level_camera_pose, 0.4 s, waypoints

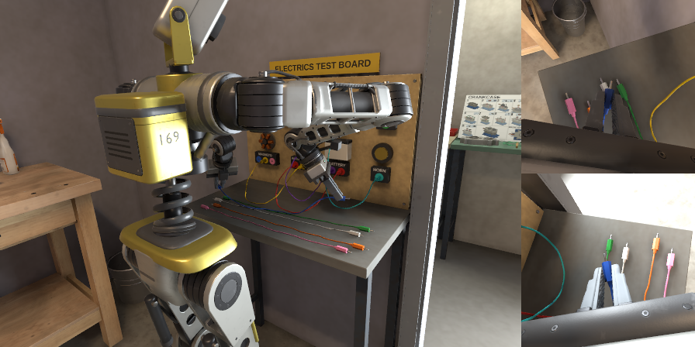R 211 351 884, 55 83 -14, -24 0 -97, 13. L -175 383 1127, -22 83 51, 94 4 33, 13. Base. Camera 461, -2 29 96, 100 5 0
R553588471555583486476500403013 L456596532478583551594504533013 B500500500

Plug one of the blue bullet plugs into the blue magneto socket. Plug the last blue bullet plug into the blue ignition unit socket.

R535573484556583503504501400000 L454592532490583555599505510000 B499500500
